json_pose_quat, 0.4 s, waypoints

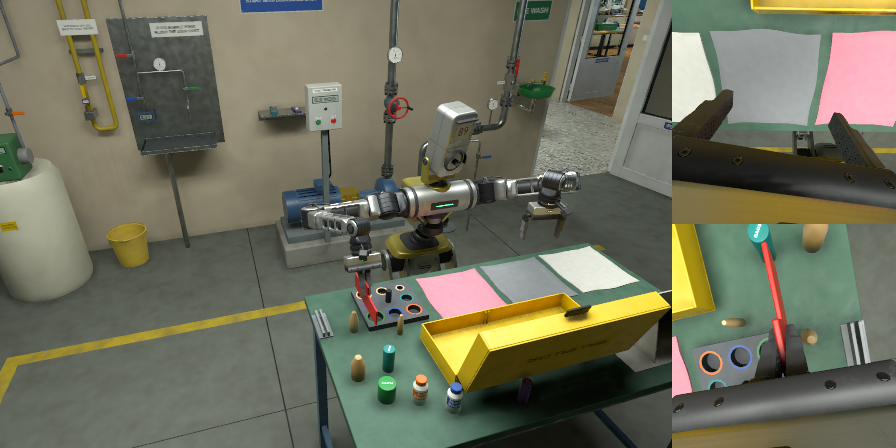R 420 -430 173, 42 0 -91, 0 -100 0, 6. L 391 221 252, 0 0 -100, -21 -98 0, 110. Base. Camera 1452 -807 1037, -84 23 -49, 27 96 -2
{"right": {"position": [0.420, -0.430, 0.173], "rotation": [0.002, 0.976, -0.001, 0.217], "gripper": 0.006}, "left": {"position": [0.391, 0.221, 0.252], "rotation": [0.001, -0.994, 0.107, 0.001], "gripper": 0.110}, "base": [0.000, 0.000, 0.000]}

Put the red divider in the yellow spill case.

{"right": {"position": [0.488, -0.286, 0.174], "rotation": [0.001, 0.976, 0.000, 0.218], "gripper": 0.000}}
